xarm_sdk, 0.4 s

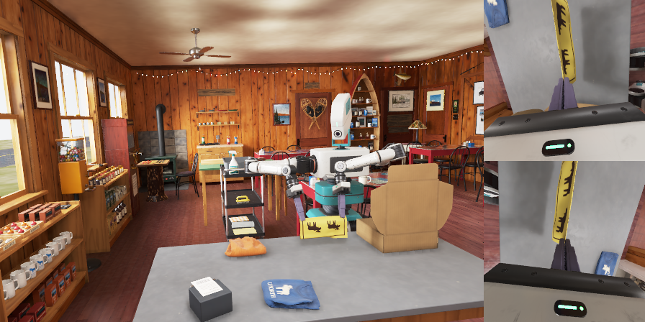R 395 -352 156, 39 14 -91, 92 1 40, 2. L 393 -139 155, 40 -14 -91, -91 -1 -40, 2. Base. Camera 1912 -830 672, -98 12 -13, 12 99 -4
right.set_servo_cartesian([394.6, -351.7, 155.9, 156.3, -7.3, 93.7])
right.set_gripper_position(13)
left.set_servo_cartesian([392.8, -139.2, 155.5, -155.9, -7.5, -92.9])
left.set_gripper_position(12)
base.move(0.0, 0.0, 0.0)

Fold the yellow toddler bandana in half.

right.set_servo_cartesian([389.3, -351.1, 154.2, 156.9, -7.4, 93.6])
right.set_gripper_position(34)
left.set_servo_cartesian([388.0, -139.4, 154.1, -157.0, -7.2, -92.8])
left.set_gripper_position(0)
